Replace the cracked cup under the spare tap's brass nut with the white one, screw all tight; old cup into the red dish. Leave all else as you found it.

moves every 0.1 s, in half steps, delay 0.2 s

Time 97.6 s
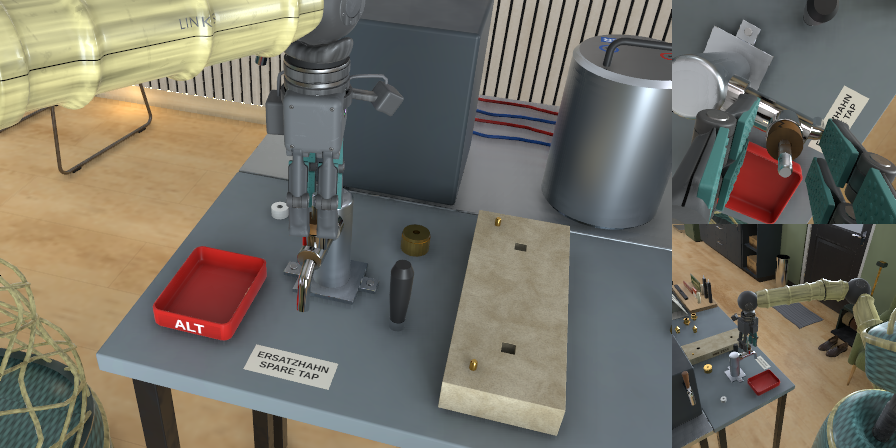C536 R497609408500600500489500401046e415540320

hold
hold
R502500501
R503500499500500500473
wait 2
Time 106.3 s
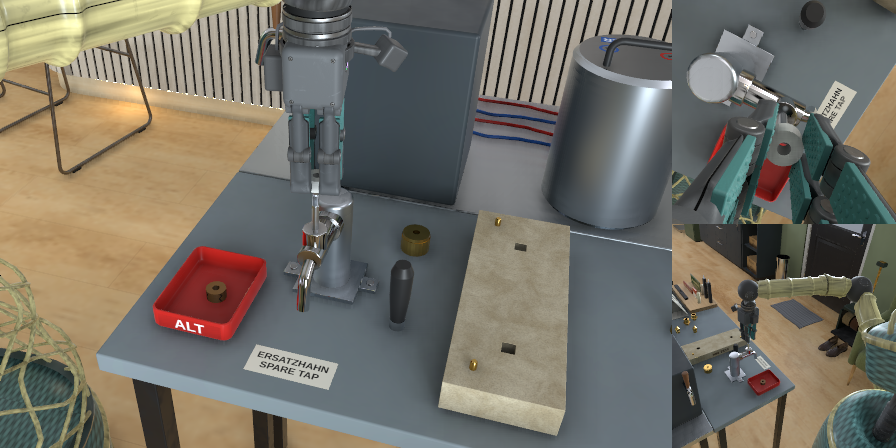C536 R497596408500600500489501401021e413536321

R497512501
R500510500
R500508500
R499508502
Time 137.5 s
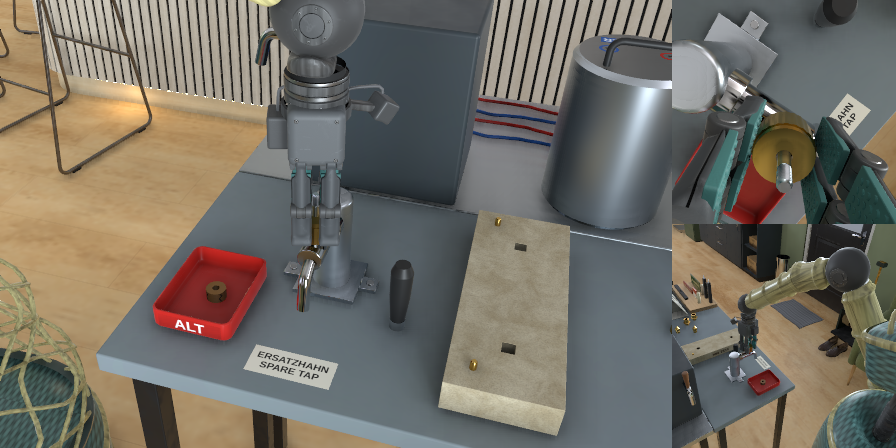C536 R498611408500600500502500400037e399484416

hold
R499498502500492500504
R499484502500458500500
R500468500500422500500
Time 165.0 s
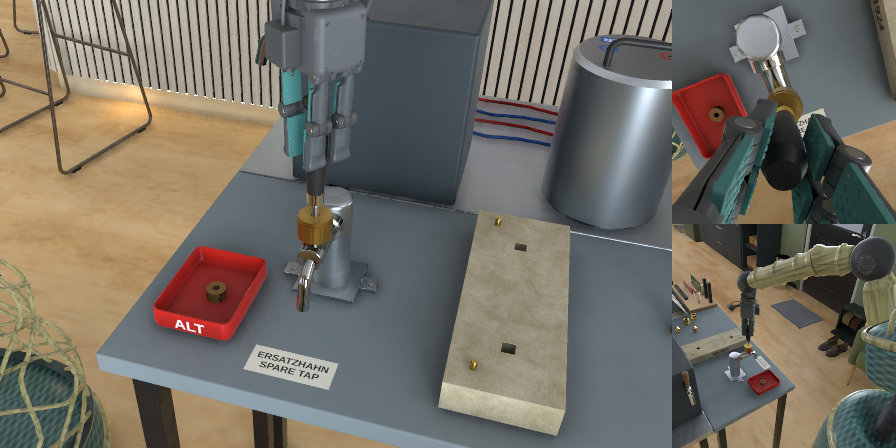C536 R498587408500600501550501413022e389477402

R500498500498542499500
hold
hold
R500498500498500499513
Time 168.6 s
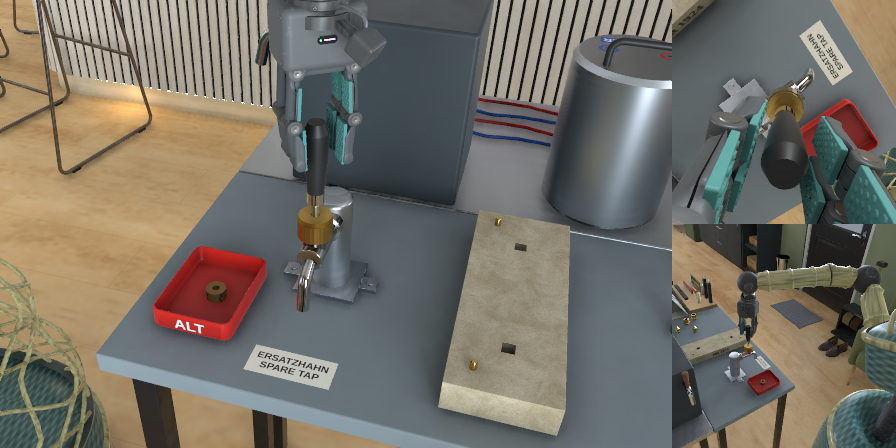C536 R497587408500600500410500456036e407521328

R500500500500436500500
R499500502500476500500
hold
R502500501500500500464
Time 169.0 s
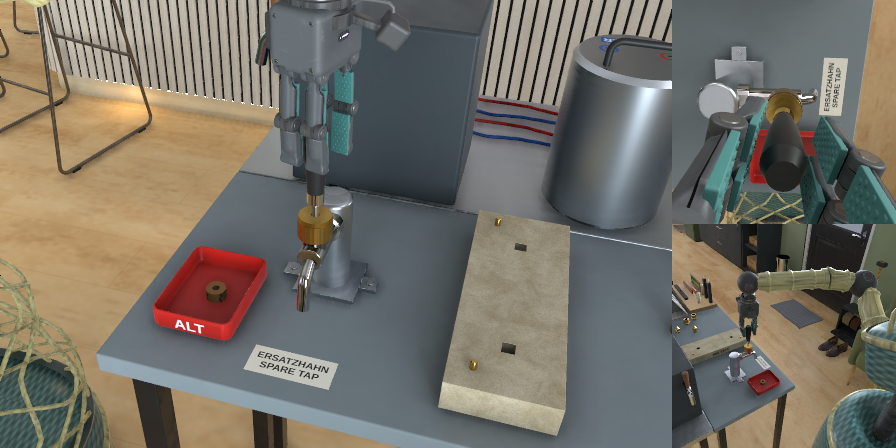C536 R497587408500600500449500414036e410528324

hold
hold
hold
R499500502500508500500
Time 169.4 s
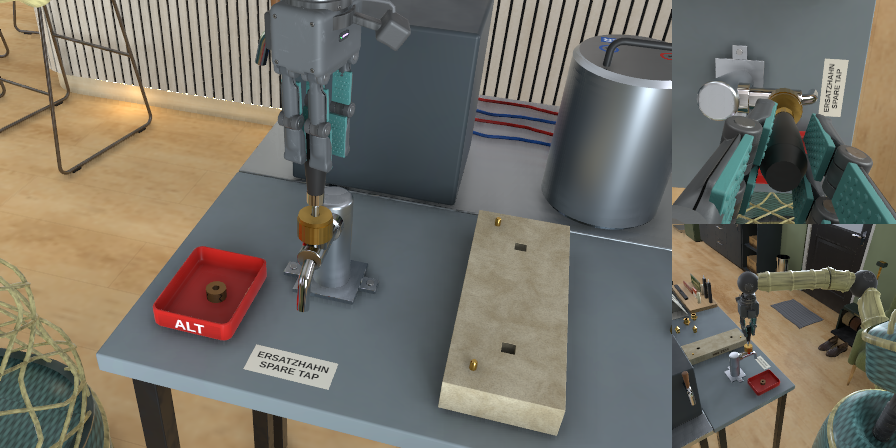C536 R497587408500600500450500413023e410528324

R499500502500546500500e496488507
R499500502500588500500
R499500502500606500500e486462519
R499500502500608500500
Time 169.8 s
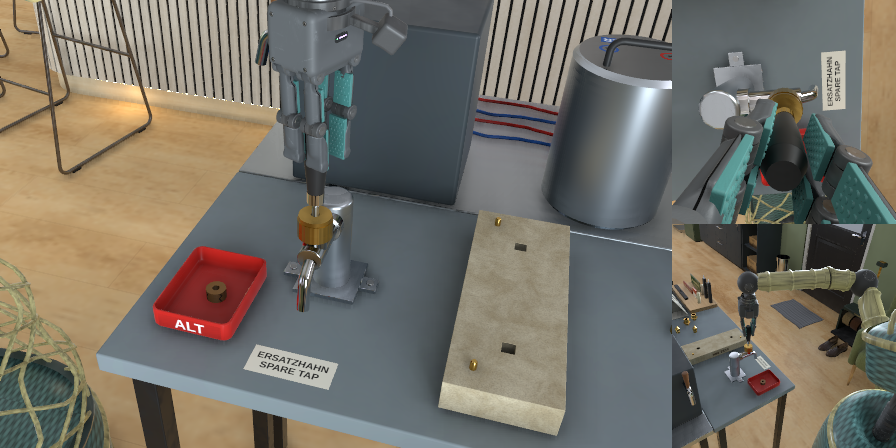C536 R497587408500600500431500427023e410527325

R499498502502608501500e484458524
R501498503500610500500e484460524
R501498503500610500500
R501498503500610500500e483454534
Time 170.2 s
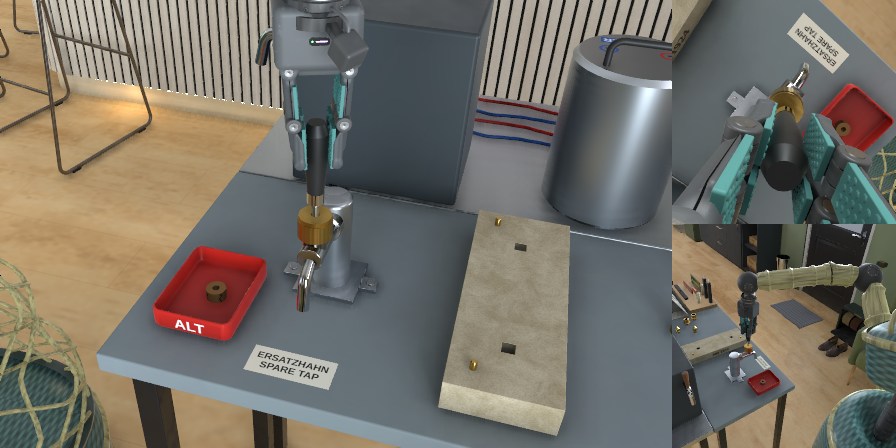C536 R497587408500600501400500500022e406518329

R501498503500610500500
R501498503500610500500e483454541
R501498503500608500500
R501498503500608500500e480452548
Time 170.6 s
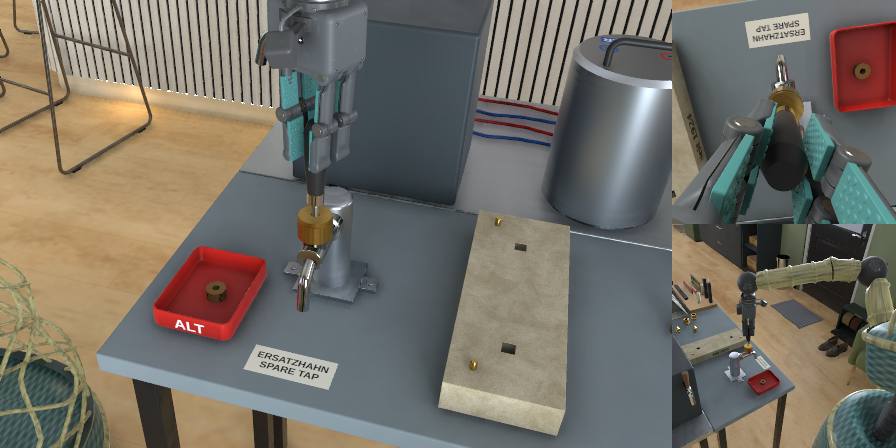C536 R497587408500600500432500573022e402508336

R501498503500610500500
R501498503500610500500e482452557
R501498503498610499500
R502498501500610500500e483454568
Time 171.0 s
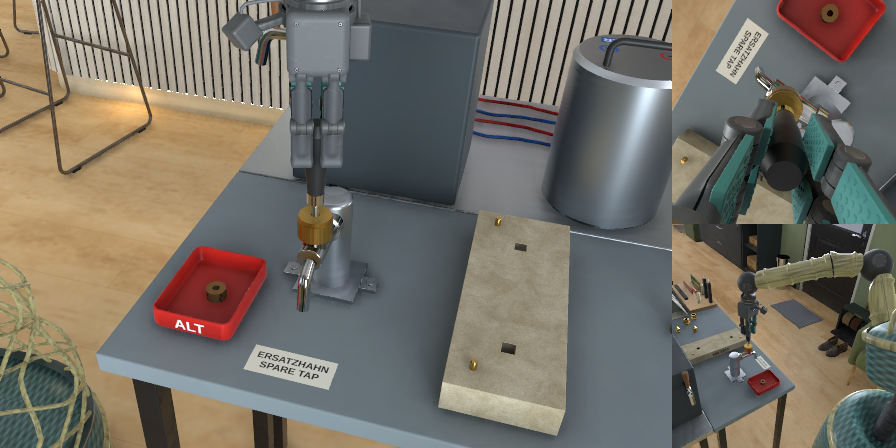C536 R497587408500600501507499600022e398498346

R501498503500608500500
R502498501500608500500e483458579
R500498500497610501500e485462581
R500498500497610501500
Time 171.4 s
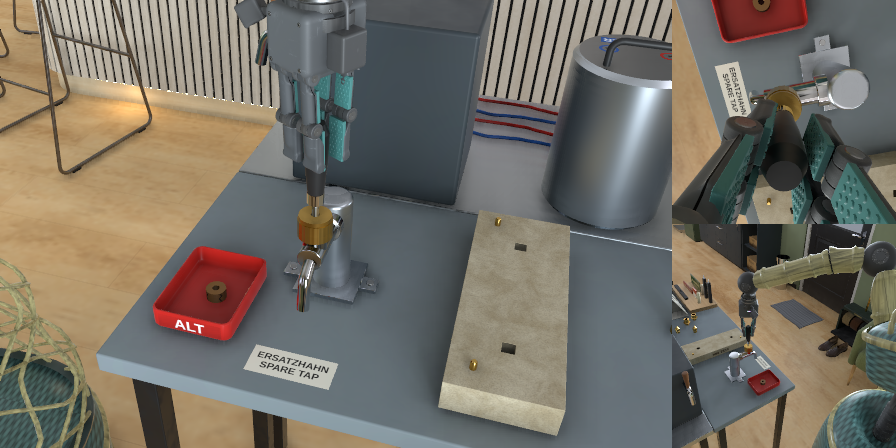C536 R497587408500600501583499555022e393486364

R500498500499608502500
R500498500500608500500e489474595
R500498500497610501500e491478596
R500498500497610501500
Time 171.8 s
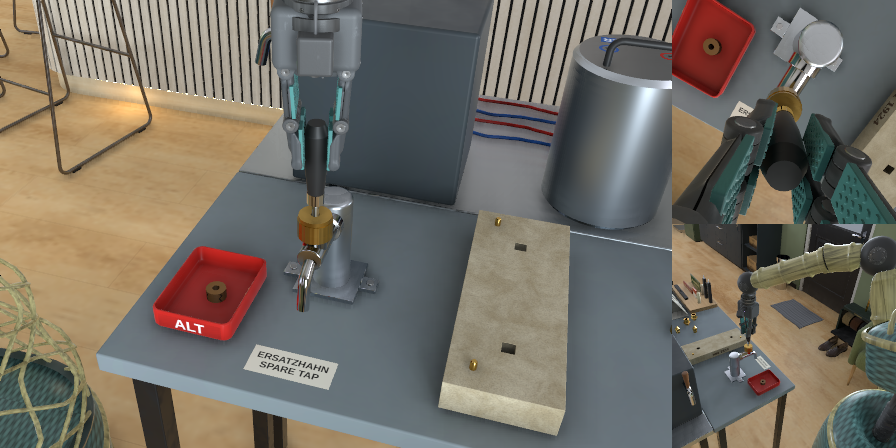C536 R498587408500600501599500487022e391481378

R500498500498610499500e495488603
R500498500498608499500
R500498500500608500500
R500498500498602499500
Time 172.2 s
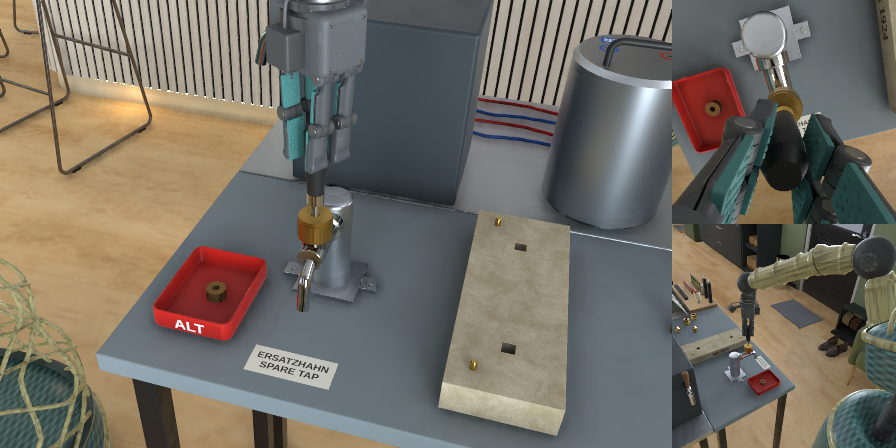C536 R498588408500600501558501418022e389477398

R500498500498566499500
R500498500498526499500
hold
hold
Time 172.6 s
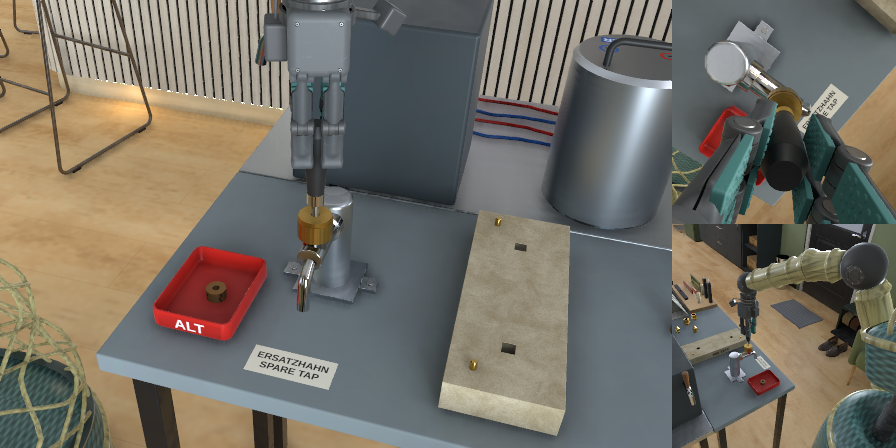C536 R498588408501600500504500400023e389478418

R500498500500500500519
hold
hold
hold
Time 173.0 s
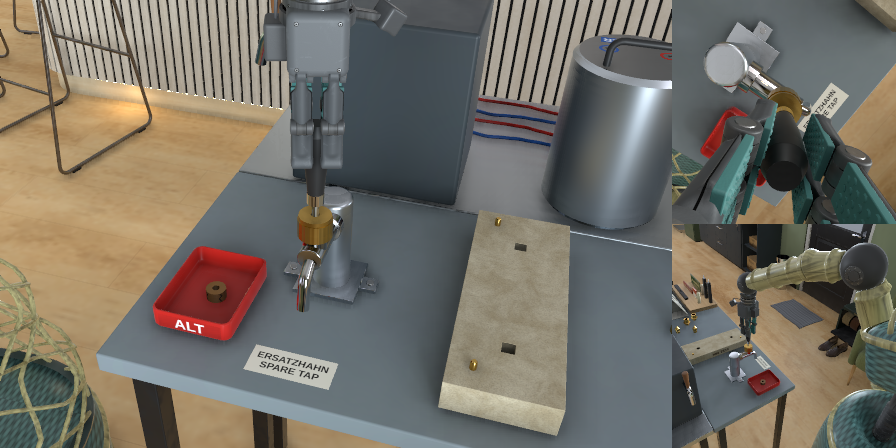C536 R498587408501600500503500400027e389478418

R500496500499498502540
R500472500499488502540
R500444500500476500540e479486472
R498424499500468500535e472482464
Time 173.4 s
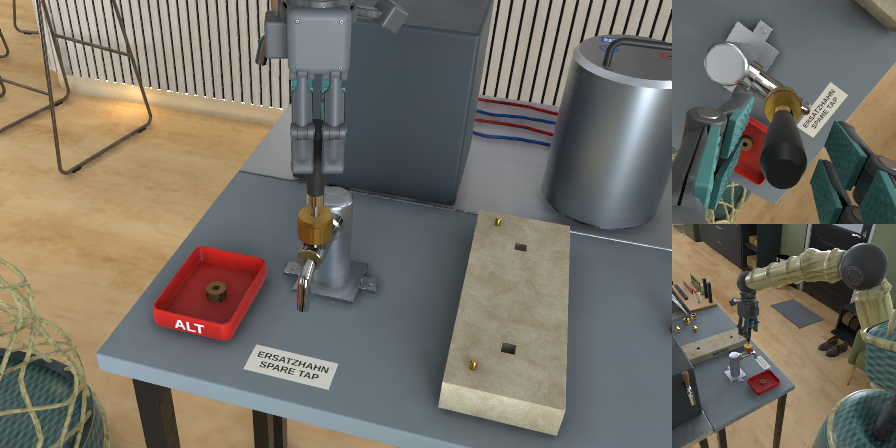C536 R498585408500600500507500400077e388478418

R498422499500468500500e473486466
R500434500500468500500
R499452502500470500500
R500472500500482500500
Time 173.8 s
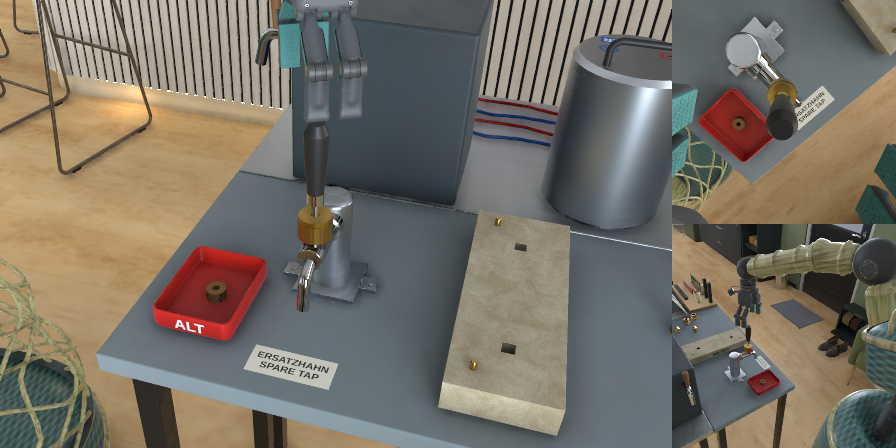C536 R498571408500600500527500404112e383475412

hold
R501500503
hold
hold
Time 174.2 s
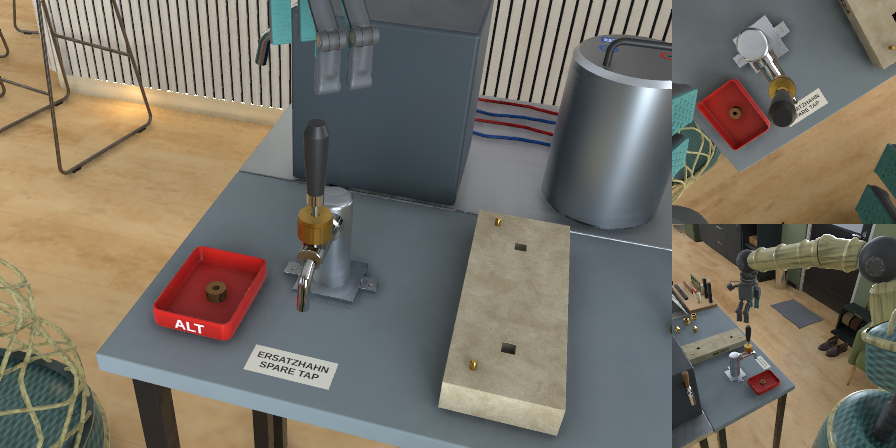C536 R498566408500600500538500407112e381474409

hold
hold
hold
hold
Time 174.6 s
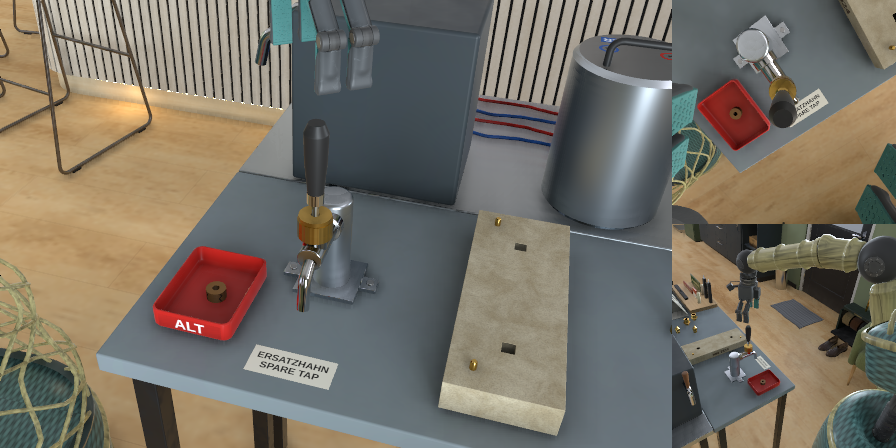C536 R498566408500600500537500407112e381474409

hold
hold
hold
hold
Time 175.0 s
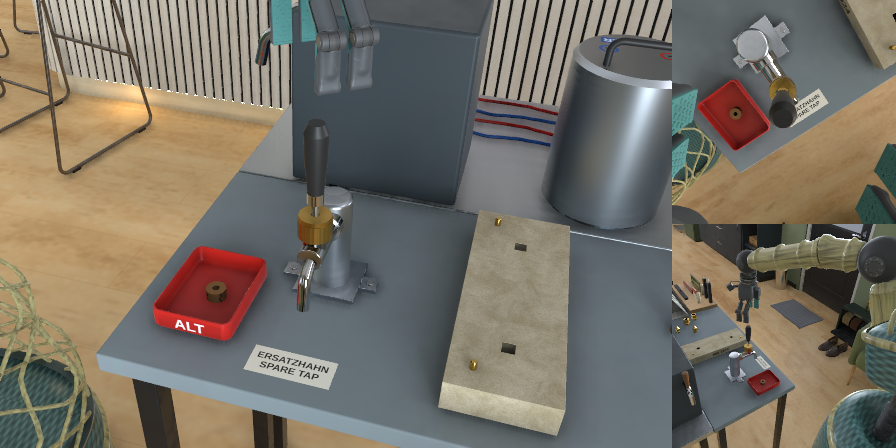C536 R498566408500600500537500407112e381474409

done
